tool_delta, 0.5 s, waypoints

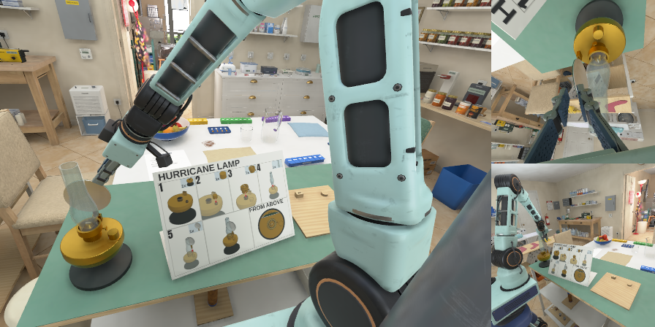R -316 346 488, -62 75 21, 3 29 -96, 18. Base. Camera 635, 4 51 86, 100 -8 0

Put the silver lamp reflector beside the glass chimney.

R500501479500500500500
